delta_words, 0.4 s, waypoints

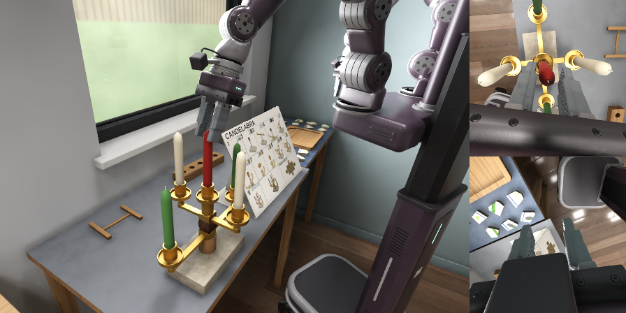R 476 261 1174, 1 100 0, 71 0 -71, 40. L -47 218 546, -25 94 -23, -70 -1 71, 31. Base. Camera 582, 2 44 90, 100 -5 0

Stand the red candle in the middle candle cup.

R right 0 tipaway 0 L right 1 up 13 away 58 tipaway 5 ccw 3 tipright 4 open 39 B500500500
